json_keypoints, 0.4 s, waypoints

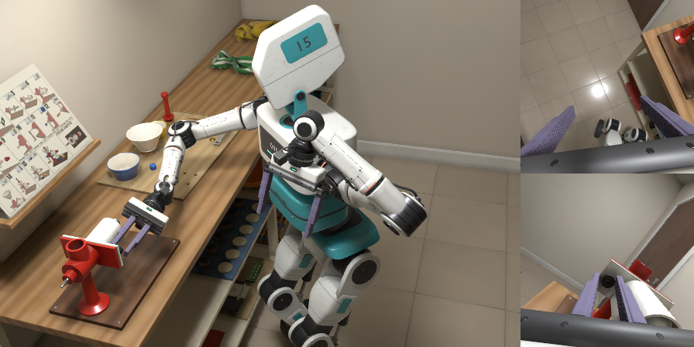R 666 51 176, 72 69 -1, 62 -64 46, 31. L 297 345 323, 30 0 -96, 48 -86 15, 128. Base. Camera 809 1389 1264, -33 -76 -56, -89 44 -7
{"right": {"points": [579.2, -31.4, 176.9, 650.3, 67.7, 163.7, 681.9, 34.9, 187.4]}, "left": {"points": [261.8, 344.8, 437.3, 333.0, 281.1, 333.6, 261.6, 408.9, 311.7]}, "base": [0.0, 0.0, 0.000]}

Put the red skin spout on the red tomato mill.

{"right": {"points": [475.4, -141.1, 180.8, 536.1, -33.7, 158.7, 583.0, -77.8, 191.8]}, "left": {"points": [261.7, 344.3, 437.5, 332.9, 280.6, 333.9, 261.5, 408.4, 312.0]}, "base": [-0.1, 0.0, 0.000]}
